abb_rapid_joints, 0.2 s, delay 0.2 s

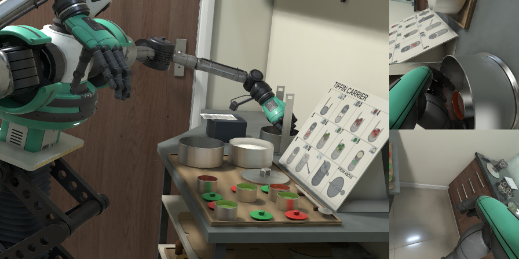R joints 118 100 -55 137 -81 102 -133, 327 -334 311, -1 0 -100, 98 -18 -1, 96, tips 15 -12 123, 21 106 124, 4 106 125, -13 107 122, -28 104 102. L joints 89 80 -91 60 143 -48 -126, 576 602 47, 58 29 -76, -41 91 3, 38, tips 15 -11 124, 15 -83 126, 6 -43 73, -10 -41 64, -22 -40 57. Torso joints 186. Base. Camera 838 -1458 535, -26 94 -23, 95 29 8
T_ROB_R: MoveAbsJ [118.1,100.0,-55.5,137.1,-81.0,101.8,-133.3], vmax, fine, tool0;
T_ROB_R: g_MoveTo 96.0;
T_ROB_R: Set_thumb [15.0,-12.1,123.1];
T_ROB_R: Set_index [21.1,105.7,124.2];
T_ROB_R: Set_middle [4.0,106.3,125.3];
T_ROB_R: Set_ring [-12.5,106.7,121.6];
T_ROB_R: Set_little [-28.1,104.4,102.2];
T_ROB_L: MoveAbsJ [88.5,80.4,-91.1,60.1,143.4,-47.5,-125.8], vmax, fine, tool0;
T_ROB_L: g_MoveTo 37.6;
T_ROB_L: Set_thumb [15.0,-10.5,124.3];
T_ROB_L: Set_index [15.0,-82.8,125.7];
T_ROB_L: Set_middle [6.2,-43.4,73.1];
T_ROB_L: Set_ring [-9.9,-40.8,64.5];
T_ROB_L: Set_little [-21.9,-39.9,57.3];
Set_torso [185.9];
Set_base [0.0,0.0,0.0];

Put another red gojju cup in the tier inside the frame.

T_ROB_R: MoveAbsJ [118.1,100.1,-55.4,137.2,-80.9,101.9,-133.3], vmax, fine, tool0;
T_ROB_R: Set_index [21.1,105.6,124.3];
T_ROB_R: Set_ring [-12.6,106.7,121.6];
T_ROB_L: MoveAbsJ [92.6,88.3,-88.2,71.3,134.8,-49.3,-116.4], vmax, fine, tool0;
T_ROB_L: g_MoveTo 38.7;
T_ROB_L: Set_thumb [15.1,-9.6,124.3];
T_ROB_L: Set_index [15.0,-83.5,125.7];
T_ROB_L: Set_middle [6.2,-43.4,74.0];
T_ROB_L: Set_ring [-10.0,-39.8,65.9];
T_ROB_L: Set_little [-20.9,-39.8,58.8];
